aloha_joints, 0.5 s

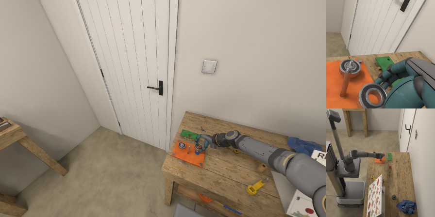R joints 53 31 65 114 16 30 -40, 457 148 78, -23 29 -93, 79 61 0, 40, tips 13 10 104, 19 63 105, 6 63 105. Torso joints 477. Base. Camera 20 193 644, 74 31 -60, 39 -92 0
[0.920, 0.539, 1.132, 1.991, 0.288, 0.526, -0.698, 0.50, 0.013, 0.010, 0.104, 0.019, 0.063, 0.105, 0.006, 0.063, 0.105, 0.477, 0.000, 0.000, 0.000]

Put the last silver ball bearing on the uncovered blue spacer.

[0.898, 0.585, 1.098, 2.003, 0.268, 0.485, -0.720, 0.32, 0.014, 0.032, 0.100, 0.018, 0.053, 0.103, 0.005, 0.053, 0.102, 0.477, 0.000, 0.000, 0.000]
